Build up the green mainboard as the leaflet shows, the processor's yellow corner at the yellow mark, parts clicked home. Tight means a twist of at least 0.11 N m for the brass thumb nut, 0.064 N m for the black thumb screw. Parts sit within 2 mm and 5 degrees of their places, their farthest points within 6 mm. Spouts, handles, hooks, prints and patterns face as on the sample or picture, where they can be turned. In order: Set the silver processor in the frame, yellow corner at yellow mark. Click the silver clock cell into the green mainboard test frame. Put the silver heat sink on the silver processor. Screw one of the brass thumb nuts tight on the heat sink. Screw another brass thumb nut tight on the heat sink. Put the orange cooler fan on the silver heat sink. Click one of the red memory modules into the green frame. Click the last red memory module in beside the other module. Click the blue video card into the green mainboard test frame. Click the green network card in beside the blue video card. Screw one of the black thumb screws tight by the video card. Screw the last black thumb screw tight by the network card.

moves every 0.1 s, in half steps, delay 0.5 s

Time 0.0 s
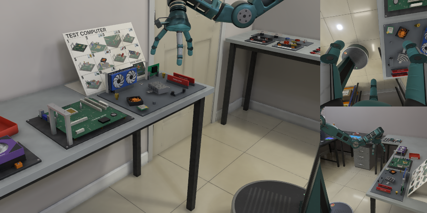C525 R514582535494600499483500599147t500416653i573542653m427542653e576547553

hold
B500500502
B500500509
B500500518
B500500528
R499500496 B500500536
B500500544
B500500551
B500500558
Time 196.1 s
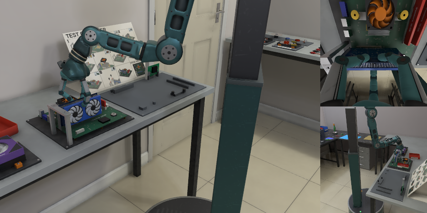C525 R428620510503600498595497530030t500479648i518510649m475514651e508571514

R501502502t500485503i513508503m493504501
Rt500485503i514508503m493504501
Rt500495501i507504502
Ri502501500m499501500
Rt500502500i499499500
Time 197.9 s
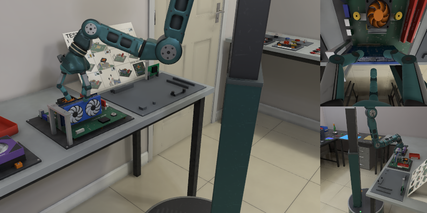C525 R428614510503600499595497530056t500463653i532518653m468518652e507571514

Re493520501
Re492524499
Re490528501
R500498500e487532500
Re484536500
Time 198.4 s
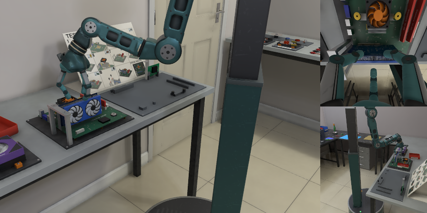C525 R428613510503600498595497530056t500463653i532518653m468518652e507571514

Re483536501
Re483536501
Re482532500
Re482530500
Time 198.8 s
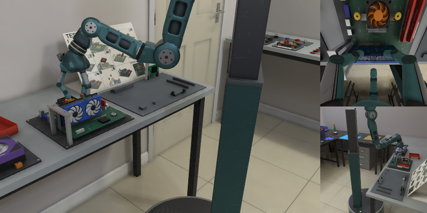C525 R428613510503600499595497530056t500463653i532518653m468518652e506576514

R500502500e483526501
Re487522500
Re490516501
hold
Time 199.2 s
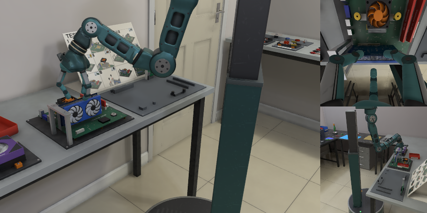C525 R428613510503600499595497530056t500463653i532518653m468518652e503584514

hold
hold
R500502500
hold
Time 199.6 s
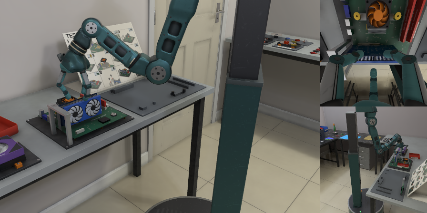C525 R428613510503600498595497530056t500463653i532518653m468518652e499590514

hold
R501484504500500503500t500504500i497498500m502499501
R507470515501500507500t500506500i495497500m507496501
R524474545501500520500t500506500m509495500
R540488576504500533500t500506500i495497500m505497500
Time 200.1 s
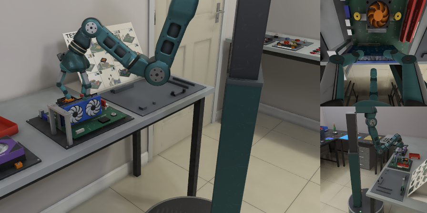C525 R428613510503600498595497530056t500463653i532518653m468518652e499591514

R550496591508500538500t500505500i495497500m504498500
R553500594514500538500t500504498i495497498m505497498
R550504594518502534500t500511496i486492494m515491494
R546504592522504529500t500501500i499500500m501500500
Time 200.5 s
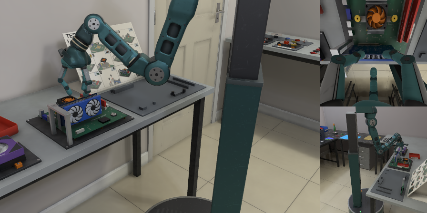C525 R429609513499600499595502530048t500468653i528516653m472516653e499591515

R546504592526504522500
R547506594527504517500t500495502
R546504595526504509500
R546504595525506502500
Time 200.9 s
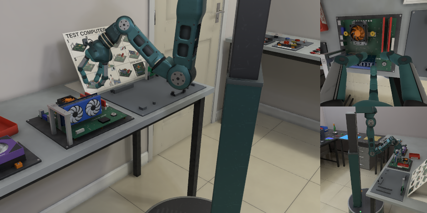C525 R439608533471595506591526531034t500474652i523513652m478513652e520595515

R544506593522506495500
R544504593519506492500
R543502595517506489500
R544502593513504487500
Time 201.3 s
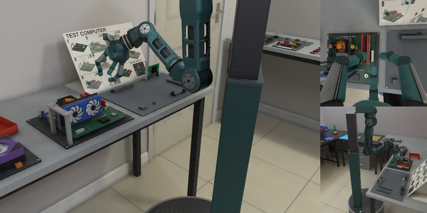C525 R449609554456587523587535534034t500474652i522513652m478512652e532594505

R546502595508504485500
R544504596506506485500
R543502595500504482500
R543502595493502480500
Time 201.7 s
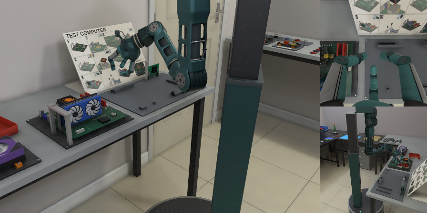C525 R459610575460583538590527535035t500474652i523513652m478513652e528594506

R544502596486504480500
R543502597482504481500
R543502597476502481500
R543502597472500482500
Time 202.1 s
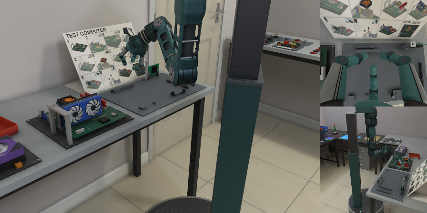C525 R469610596470585544593515534035t500474652i523513652m478513652e521595518

R540502592470500486500
R538502583470500489500
R531510568474500491500
R524520553481500493500
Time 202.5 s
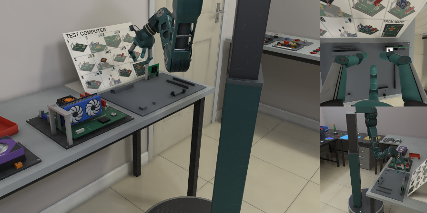C525 R479611617484593534595505531035t500474652i523513652m478513652e517590542

R517526533488500495500
R507524515493500498500
R503520503
R501516502
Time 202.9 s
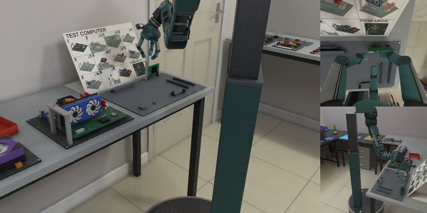C525 R488612636494599512595502531035t500474652i523513652m478513652e516574569

R500510500
hold
hold
hold
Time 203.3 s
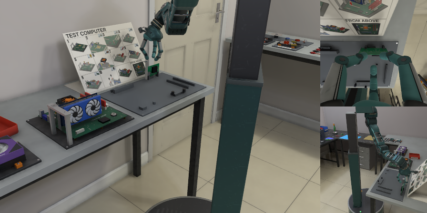C525 R491617642497600503595502531035t500474652i523513652m478513652e517562580

hold
R500506500
R500516500
R500524500
R500530500
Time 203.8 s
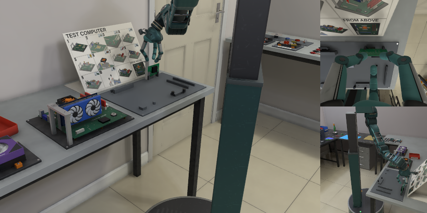C525 R492619642497600503595502531035t500474652i523513652m478513652e517562580

R498532501
R500532500
R500526500
R500518500
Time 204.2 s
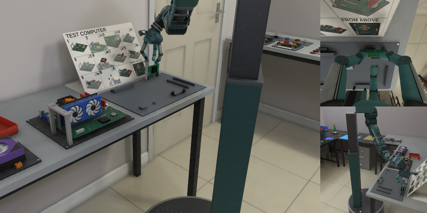C525 R492621642497600503595502531035t500474652i523513652m478513652e517562580

R500510500
hold
hold
hold
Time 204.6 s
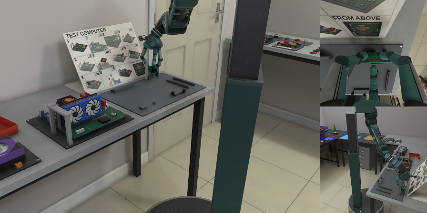C525 R491628642497600503595502531035t500474652i523513652m478513652e517561581

Rt500505500i496498500m504498500
hold
Rt500505500i496498500m504497500
Rt500505500i496498500m505497500
Rt500505500i496498500
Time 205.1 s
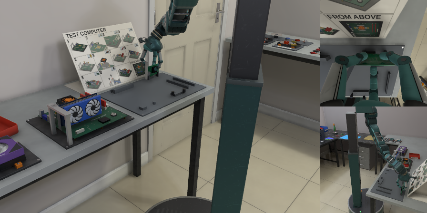C525 R491630643497600503595502531035t500474652i523513652m478513652e517561582

Rt500505500i496498500m505497500
Rt500505500i496498500m505497500
Rt500505500i496498500m500500499
Rt500506500i496497500m500500499
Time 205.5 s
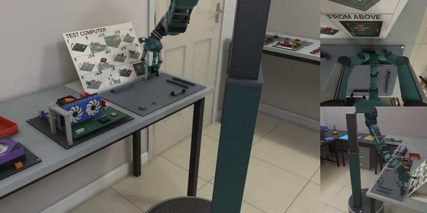C525 R491630643497600503595502531026t500479652i519511652m482511653e517561582

Rt500507499i495497500
Rt500507499i495497499
Rt500507499i495497499
Rt500507499i495497499
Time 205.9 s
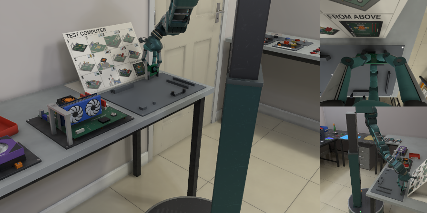C525 R492630643497600503595502531017t500484653i515509653m485509654e517561582

Rt500507496i493496496m508495496
Rt500516490i482490487m521488488
Rt500524483i472484477m531482478
R500496500t500525482i471483475m533481475
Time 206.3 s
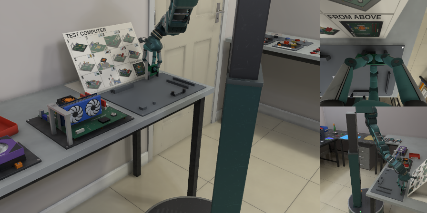C525 R491630643497600503595502531013t500488654i511506653m483510653e516561582

R500490500i473484476
R500482500t500523484
R500476500
R500474500i473485477
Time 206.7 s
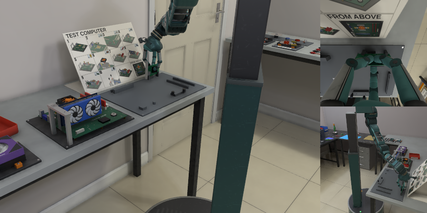C525 R491630642497600503595502531007t500492652i507504651m483510653e517561582

R499476498
R499482498
hold
hold
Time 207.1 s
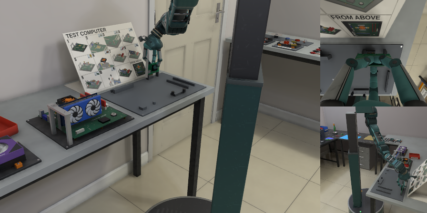C525 R492627643497600503595502531005t500493651i506503650m484509652e517561581

hold
hold
B496500500
B483500500
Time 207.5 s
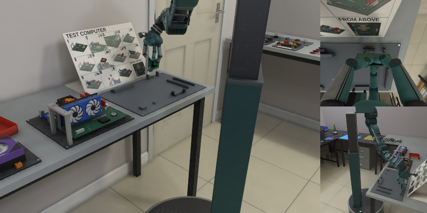C525 R491623642497600503595502531005t500493651i506503650m484509652e517562580

B467500500
B456500500
B453500500
B458500500
B471500500
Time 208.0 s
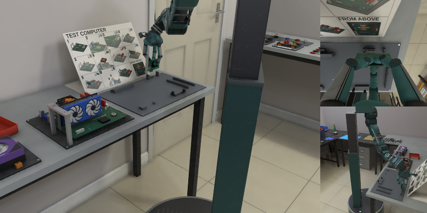C525 R492623642497600503595502531005t500493651i506503650m484509652e517562580

B488500500
hold
hold
hold
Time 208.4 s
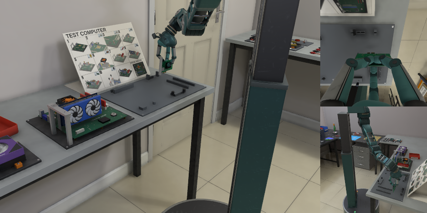C525 R512622637496600503595503530005t500493651i506503650m484509652e534562576

hold
hold
hold
hold
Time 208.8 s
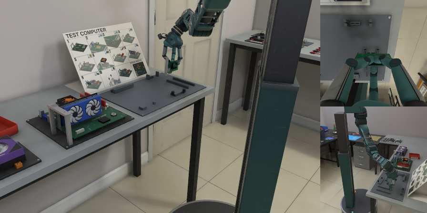C525 R516623636497600503595502531005t500493651i506503650m484509652e541562574

hold
R500500500
R502496499
R498482491
